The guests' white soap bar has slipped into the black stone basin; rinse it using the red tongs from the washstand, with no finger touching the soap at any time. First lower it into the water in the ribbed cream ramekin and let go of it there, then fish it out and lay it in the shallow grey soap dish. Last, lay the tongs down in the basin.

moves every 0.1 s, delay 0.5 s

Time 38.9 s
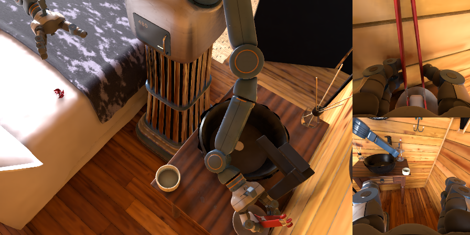C560 R408655411561527426424494435114t500428616i515570617m485570617e390573486 L567706282559516421419505441029t500530615i515478617m484477616e553649383

hold
hold
hold
Li499508496
hold
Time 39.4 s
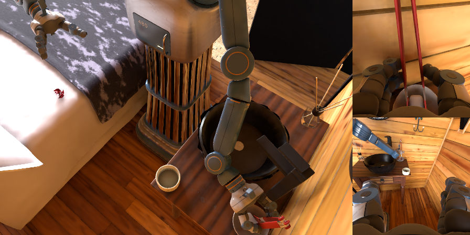C560 R408655411561527426424494435114t500428616i515570617m485570617e390573486 L567709282558515420419505442029t500530615i515478617m485477616e548651384

hold
hold
hold
hold
hold
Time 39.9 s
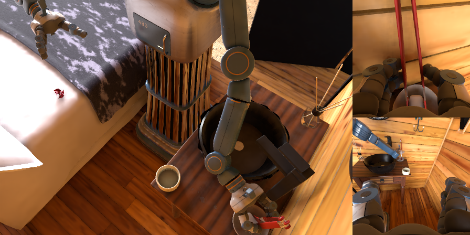C560 R408655411561527426424494435114t500428616i515570617m485570617e390573486 L567709282558515420419505442029t500530615i515478617m485477616e548651384

hold
hold
hold
hold
hold
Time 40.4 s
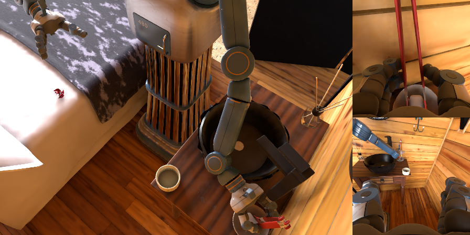C560 R408655411561527426424494435114t500428616i515570617m485570617e390573486 L567709282558515420419505442029t500530615i515478617m485477616e548651384

hold
hold
hold
hold
hold
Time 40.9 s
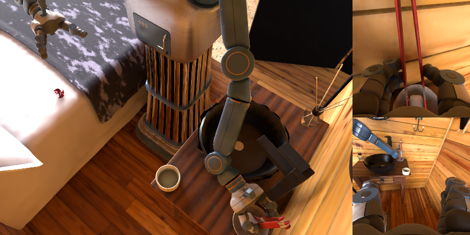C560 R408655411561527426424494435114t500428616i515570617m485570617e390573486 L567709282558515420419505442029t500530615i515478617m485477616e548651384

hold
hold
hold
hold
hold
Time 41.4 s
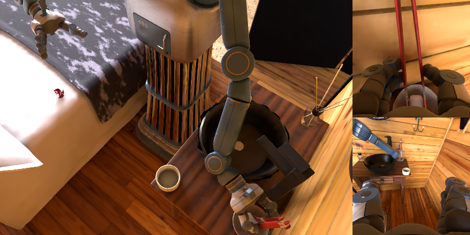C560 R409655411561527426424494435114t500428616i515570617m485570617e390573486 L567709282558515420419505442029t500530615i515478617m485477616e548651384

hold
hold
hold
hold
hold
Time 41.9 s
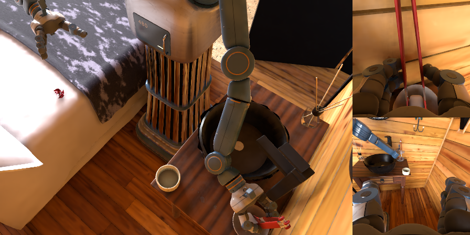C560 R409655411561527426424494435114t500428616i515570617m485570617e390573486 L567709282558515420419505442029t500530615i515478617m485477616e548651384

Lt500494498i498506497m500505498
Lt500496500i498504499m500503499
Lt500498500i498503499m500502499
Lt500499500i499502499m500502500
Lm500501500
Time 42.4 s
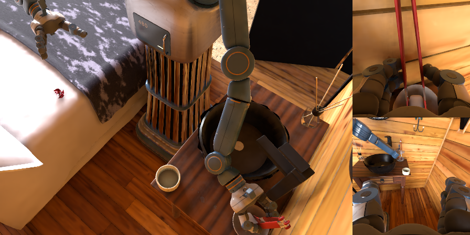C560 R409655411561527426424494435114t500428616i515570617m485570617e390573486 L567709282558515420419505442029t500530615i515478617m485477616e548651384

Lt500499500i499502499
L500501501t500499500i499501500
Lm499501500
Lt500499500m499500500
Li500501500
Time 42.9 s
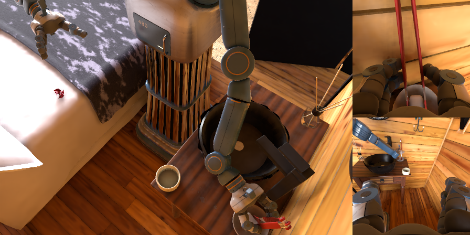C560 R409655411561527426424494435114t500428616i515570617m485570617e390573486 L567709282558515420419505442031t500531616i515477617m485477617e548651384

hold
Lt500500499
hold
hold
Lt500499500
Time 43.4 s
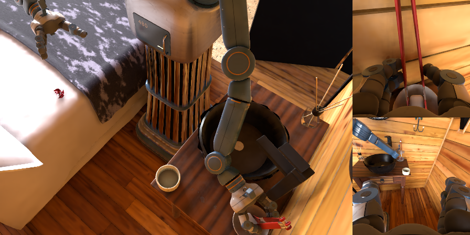C560 R409655411561527426424494435114t500428616i515570617m485570617e390573486 L567709282558515420419505442032t500531616i515477617m485476617e548651384

hold
hold
Lt500499500i500501500
Lt500500499i500501500m500501500
Li500501500m500501500
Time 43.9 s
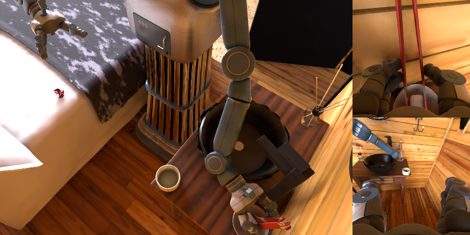C560 R409655411561527426424494435114t500428616i515570617m485570617e390573486 L567709282558516420419505442034t500532616i515476618m485475617e548651384

Li500500499m500501500
Lt500499500i500500499m500501500
hold
Li500501500
Lm499501499
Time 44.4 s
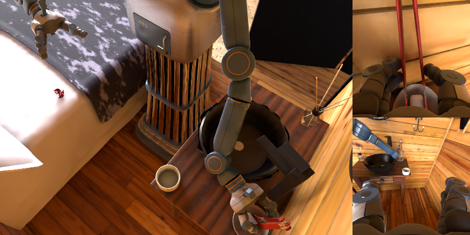C560 R409655411561527426424494435114t500428616i515570617m485570617e390573486 L567709282558516420419505442035t500533616i515476618m485475617e548651384

Li499501500
Lt500498500m499502499
Li499502500
hold
Lm499503499
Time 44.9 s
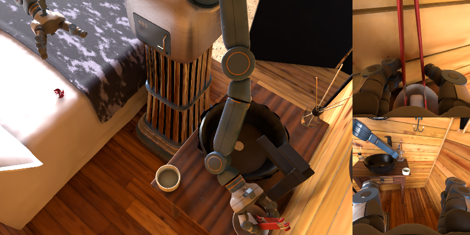C560 R409655411561527426424494435114t500428616i515570617m485570617e390573486 L567709282558516420419505442036t500533616i515476617m485474618e548651384

hold
L500498500m499503499
L500492500t500498499
L501487500e520494501
L501484500i501502499e521493501
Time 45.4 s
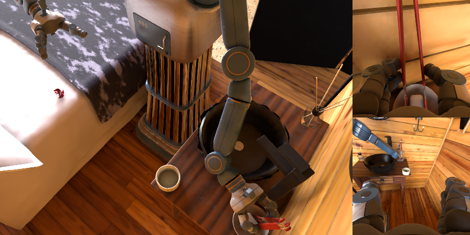C560 R409655411561527426424494435114t500428616i515570617m485570617e390573486 L567709282558516420419505442036t500533616i515476618m485474618e548651384

L501484501e518491500
L500484501
L500487500
hold
L501498500t500498500
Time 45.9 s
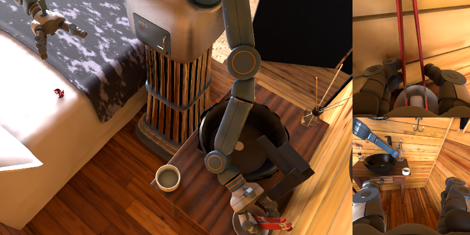C560 R408655411561527426424494435114t500428616i515570617m485570617e390573486 L567707282558516420419505442035t500533616i514476618m484475617e553650384

Lm501502499
hold
Lt500497499i501501499
Lm501502499
L500496501t500496499i501504499m501503499
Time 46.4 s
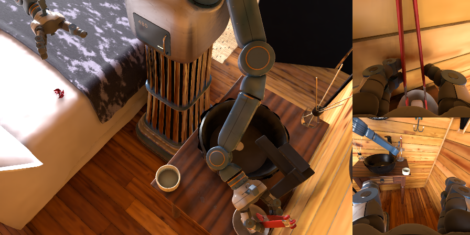C560 R409655411561527426424494435114t500428616i515570617m485570617e390573486 L567700282558516420419505442034t500533616i515477618m484475617e560646383

L500488501t500492498i500507497m501506498
L497483501500501501500t500489496i500510496m500509497
L490484501502502501500m500508497
L478488502504504502500t500492497i500508497m500507497
L464490504506507504500t500494498
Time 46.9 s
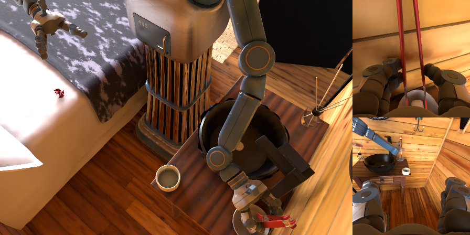C560 R409655411561527426424494435114t500428616i515570617m485570617e390573486 L567700282558516420419505442034t500532616i515477617m484475617e560646383

L453492505508509506500m500504499
L449492506509510506500i500505498m500504499
L447492506509511506500t500496499
L447492506509511506500e496493495
L452492513509511505500t500496499i500504499m500503499
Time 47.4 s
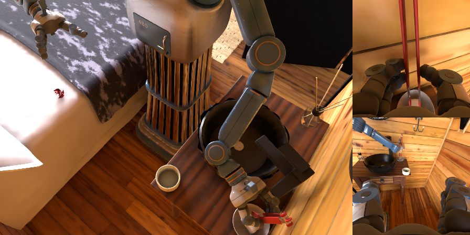C560 R409655411561527426424494435114t500428616i515570617m485570617e390573486 L562693283555519419417505445019t500525613i515483615m484482615e565641383

L462490526509512502500t500496499m500503499
L475488538508513498500t500496499i499505499
L488488548506513495500t500495498m500504499
L496488552505512494500i499505498e532484512
L499488553506512494500t500495498i500505498e530484513
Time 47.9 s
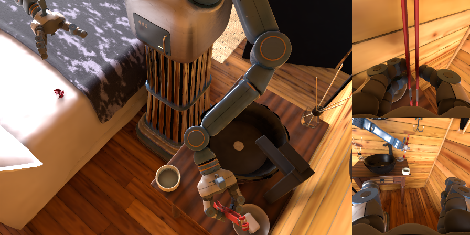C560 R409655411561527426424494435114t500428616i515570617m485570617e390573486 L534689286536538415407503463015t500522613i515486614m484485614e566635380

L499489553506512494500t500495498m500504498e527484513
L499490554506512493500i500505498e523481511
L505497550507513494500
L517509540509513496500m500503499
L527521530512513497500t500495498
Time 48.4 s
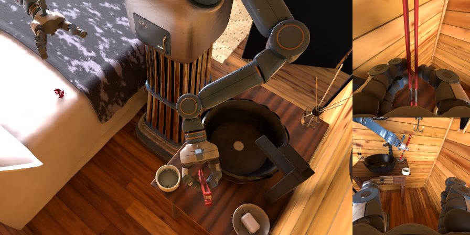C560 R409655411562527426424494435114t500428616i515570617m485570617e390573486 L521683307517549414402510486011t500521613i515487615m484486615e577627383

L533528523513513498500e529480526
L536531520513512499500i499504498
L536531520513512499500m500503498
L535531519514512498500
L535531519514512498500
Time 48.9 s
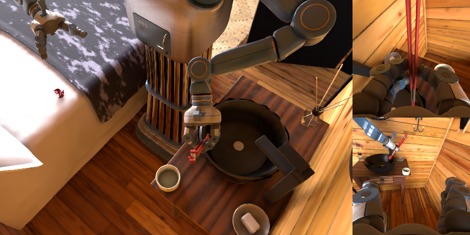C560 R408655411562527426424494435114t500428616i515570617m485570617e390573486 L523681333502559419403521512008t500520613i515490615m484488614e591617391

L535530519514512499500
L534530519513513499500m500503499
L531529517513512498500
L524528513512509497500t500495498
L515524507511506497500
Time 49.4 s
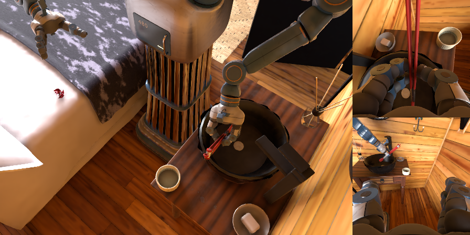C560 R409655411561527426424494435114t500428616i515570617m485570617e390573486 L541697345487577437410517540008t500519613i515490615m485488614e603605402

L505520502508503496500i499505498
L500513499505500496500m499504498
hold
Lt500494497
Li499506497m500504498
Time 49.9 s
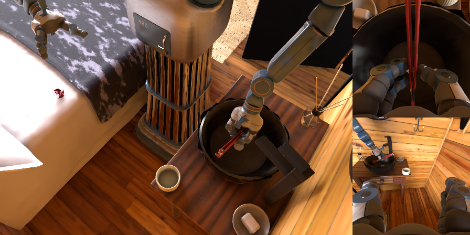C560 R409655411561527426424494435114t500428616i515570617m485570617e390573486 L558714354479590461421508561008t500519613i515490615m485488615e601599400

hold
L500501500501500501500
L499505499501499503500
L499508499500498504500
L500508500500497504500
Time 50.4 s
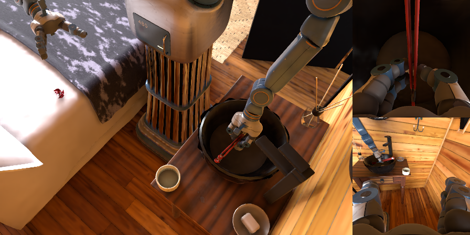C560 R408655411561527426424494435114t500428616i515570617m485570617e390573486 L560720354482594470423506563007t500519614i515490616m484489615e595599393

L500505500500498504500
hold
hold
hold
L500501500t500495498i499504498
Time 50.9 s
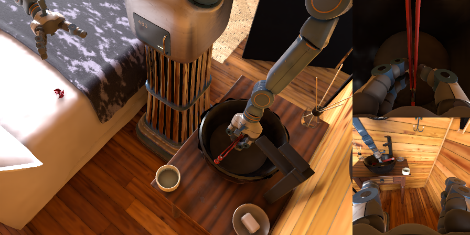C560 R408655411561527426424494435114t500428616i515570617m485570617e390573486 L559722354479593470422502562007t500519614i515490616m484489615e595602393

L500502499499500501500t500498499i500502499m500501499
L499503499t500501500i500499500m500499500
L499503499499500501500t500501500m500498500
L500503499499500501500t500502500i500498500m500498500
Lt500502500i500498500m500498500
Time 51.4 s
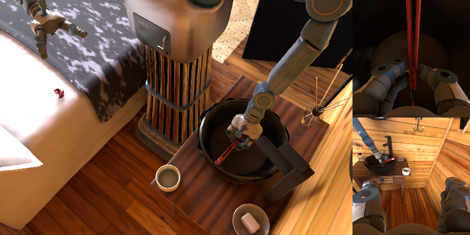C560 R408655411561527426424494435114t500428616i515570617m485570617e390573486 L559724354477592470420500561007t500519614i515490616m484489615e597604394

Lt500505500i500494500m500494500
Lt500513501i500483501m500486501
Lt500521501i500477500m500481501
L499499501t500525499i500473498m500476500
L502492503t500521498i500483500m500475498
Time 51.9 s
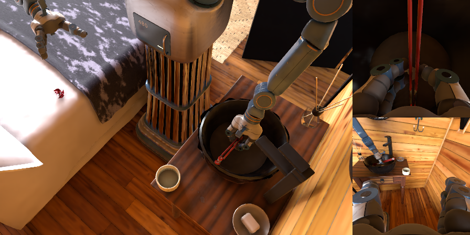C560 R409655411561527426424494435114t500428616i515570617m485570617e390573486 L559724354475591468420499561012t500522614i515488616m485487615e598606396

L505484506t500510499i500492501m500484499
L506478508t500497501m500497501
L506475509t500491502m500504502
L503474510t500491501m500506501
L498474511
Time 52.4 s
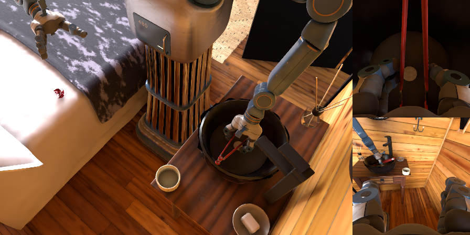C560 R409655411561527426424494435114t500428616i515570617m485570617e390573486 L559724354475591468420499561051t500541616i515468617m485468617e598606396

L488471515
L480468519e502475510
L477469520t500499500
L479473517
L484480512
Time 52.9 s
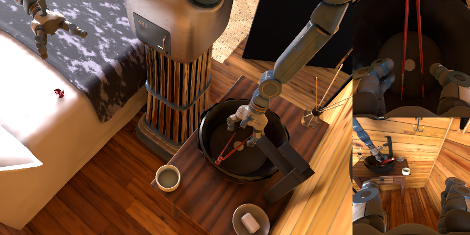C560 R409655411561527426424494435114t500428616i515570617m485570617e390573486 L561713358475591468420499561063t500544616i515460617m485458617e601594400

L490488508
L495494504
L499498501
hold
hold
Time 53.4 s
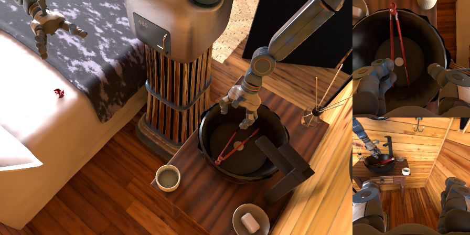C560 R409655411561527426424494435114t500428616i515570617m485570617e390573486 L552697367475591468420500560059t500541616i515460617m485460617e601581404

hold
hold
hold
hold
hold
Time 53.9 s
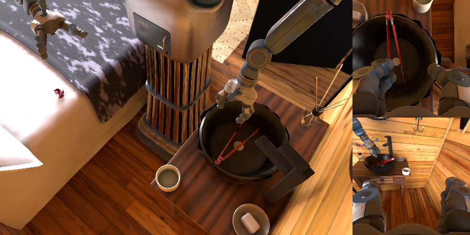C560 R409655411561527426424494435114t500428616i515570617m485570617e390573486 L549693369475591468420499560059t500541616i515460617m485460617e600578405

hold
hold
hold
hold
hold
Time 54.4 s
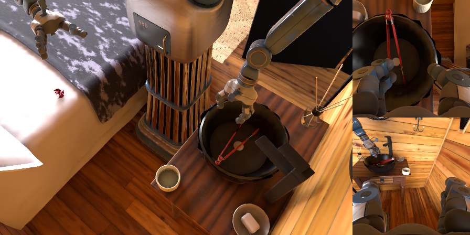C560 R409655411561527426424494435114t500428616i515570617m485570617e390573486 L549693369475591468420499561059t500541616i515460617m485460617e600579405

hold
hold
hold
hold
hold
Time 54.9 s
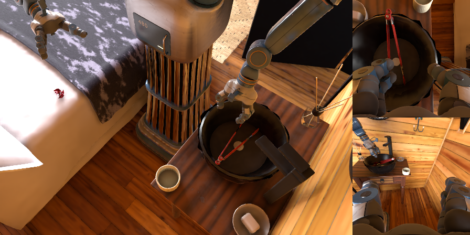C560 R409655411561527426424494435114t500428616i515570617m485570617e390573486 L549693369475591468420499561059t500541616i515460617m485460617e600579405

hold
hold
hold
hold
hold
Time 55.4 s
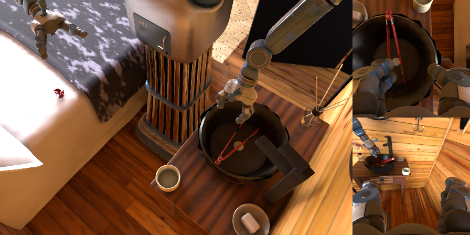C560 R409655411561527426424494435114t500428616i515570617m485570617e390573486 L549693369475591468420499561059t500541616i515460617m485460617e600579405

done
